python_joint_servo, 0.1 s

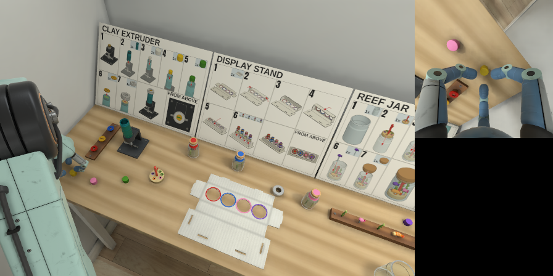R joints -53 26 103 -11 46 -46, 275 391 34, -1 0 -100, -28 96 0, 28, tips 0 -22 132, 19 11 132, -19 11 132. Torso joints 201. Base. Camera 42 -145 755, 57 22 -79, 40 -92 4
arm.servo_j([-0.924, 0.448, 1.795, -0.193, 0.807, -0.804])
arm.gripper.move(0.028)
arm.move_thumb(0.000, -0.022, 0.132)
arm.move_index(0.019, 0.011, 0.132)
arm.move_middle(-0.019, 0.011, 0.132)
torso.move(0.201)
base.move(0.000, 0.000, 0.000)

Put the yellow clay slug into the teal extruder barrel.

arm.servo_j([-0.919, 0.477, 1.806, -0.200, 0.766, -0.799])
arm.gripper.move(0.023)
arm.move_thumb(0.000, -0.020, 0.131)
arm.move_index(0.016, 0.009, 0.130)
arm.move_middle(-0.016, 0.009, 0.131)
